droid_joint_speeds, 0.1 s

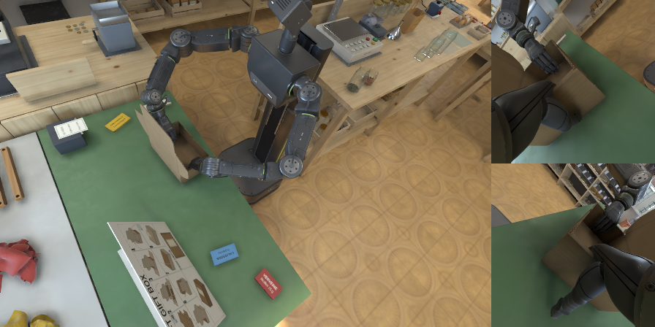R joints 82 35 -106 71 128 -54 -78, 553 -133 19, 3 -2 -100, -10 99 -2, 81, tips 13 -11 103, 17 89 104, 4 90 105, -10 90 102, -24 88 86. L joints 59 39 -70 83 94 -60 -54, 533 114 19, 3 0 -100, -8 100 0, 4, tips 14 -33 103, 17 -50 104, 4 -50 104, -10 -50 102, -23 -50 92. Torso joints 691. Base. Camera 842 604 1036, -43 -34 -84, -79 59 16

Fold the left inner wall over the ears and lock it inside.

[0.25, 0.13, 0.07, 0.22, 0.00, -0.20, 0.22, 0.00, 0.000, 0.000, 0.000, 0.000, 0.000, 0.000, 0.000, 0.000, 0.000, 0.000, 0.000, 0.000, 0.000, 0.000, 0.000, -0.02, -0.02, 0.00, -0.03, 0.00, 0.01, -0.03, 1.00, 0.000, 0.000, 0.000, 0.000, 0.000, 0.000, 0.000, 0.000, 0.000, 0.000, 0.000, 0.000, 0.000, 0.000, 0.000, 0.000, 0.000, 0.000, 0.00]
